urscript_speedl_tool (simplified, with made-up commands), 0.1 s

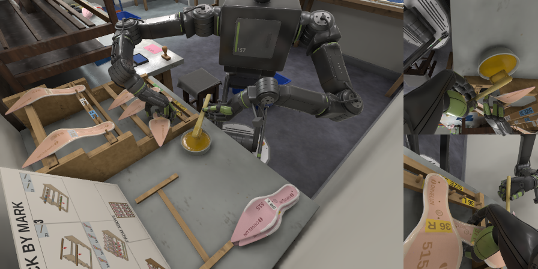R -169 542 564, -2 96 -28, 98 8 20, 46, tips 16 17 123, 22 72 126, 4 85 125, -10 40 66, -22 39 60. L 11 482 540, -99 6 13, -10 -96 -26, 4, tips 14 -38 124, 21 -55 122, 4 -59 125, -12 -55 120, -28 -65 110. Base. Camera 1387, -1 75 67, 100 1 0

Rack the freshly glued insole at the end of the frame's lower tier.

right: speedl(in_tool([0.000, 0.000, 0.000, 0.00, 0.00, 0.00]), a=5)
right: rq_move(171)
right: set_thumb([0.000, 0.000, 0.000])
right: set_index([0.000, 0.000, 0.000])
right: set_middle([0.000, 0.000, 0.000])
right: set_ring([0.000, 0.000, 0.000])
right: set_little([0.000, 0.000, 0.000])
left: speedl(in_tool([0.000, 0.000, 0.000, 0.00, 0.00, 0.00]), a=5)
left: rq_move(255)
left: set_thumb([0.000, 0.000, 0.000])
left: set_index([0.000, 0.000, 0.000])
left: set_middle([0.000, 0.000, 0.000])
left: set_ring([0.000, 0.000, 0.000])
left: set_little([0.000, 0.000, 0.000])
set_base([0.000, 0.000, 0.00])
